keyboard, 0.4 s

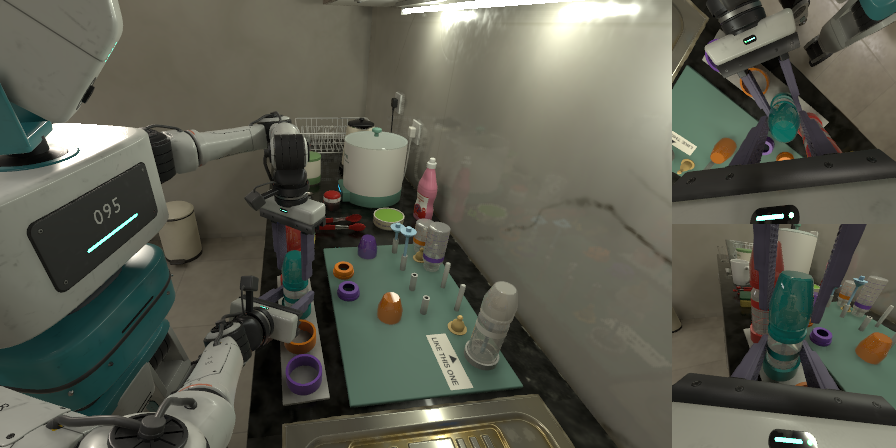R -76 532 581, 31 36 88, 94 0 -34, 55. L -78 456 579, 0 100 0, -85 0 53, 55. Base. Camera 589, 1 51 86, 100 -3 0

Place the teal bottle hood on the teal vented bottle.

R> x10 L> d1 f2 q16 x1
